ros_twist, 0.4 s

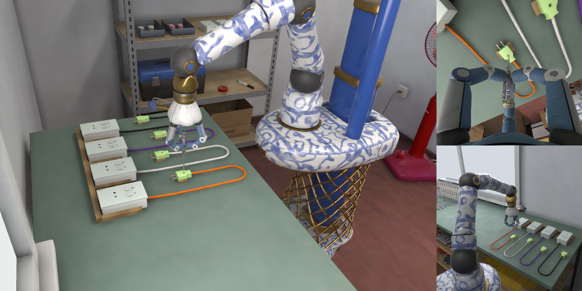R 538 123 104, 1 -2 -100, -92 -39 0, 9, tips 0 -13 132, 10 6 132, -10 6 131. Base. Camera 831 964 686, -36 -76 -54, -92 40 5

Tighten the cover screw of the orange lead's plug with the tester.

twist: {linear: {x: 0.032, y: -0.012, z: -0.002}, angular: {x: 0.01, y: 0.04, z: 1.62}}
gripper: {position: 0.000}
thumb: {thumb_x: 0.000, thumb_y: 0.000, thumb_z: 0.000}
index: {index_x: 0.000, index_y: 0.000, index_z: 0.000}
middle: {middle_x: 0.000, middle_y: 0.000, middle_z: 0.000}
cmd_vel: {linear: {x: 0.000, y: 0.000}, angular: {z: 0.000}}
